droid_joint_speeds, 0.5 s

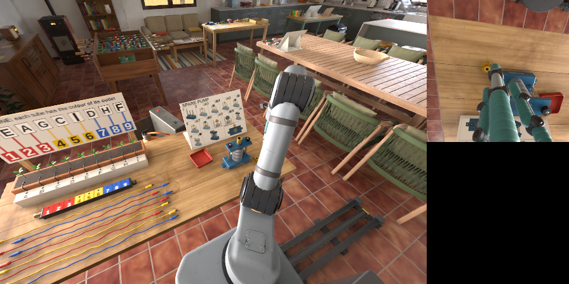R joints 41 7 23 94 -21 75 62, 427 -373 226, 0 1 -100, -76 65 1, 38. Torso joints 790. Camera 14 133 807, 64 -31 -70, -44 -90 0

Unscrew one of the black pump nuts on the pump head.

[-0.49, 0.21, 0.35, -0.78, -0.20, 0.52, 2.14, 0.71, 0.000]
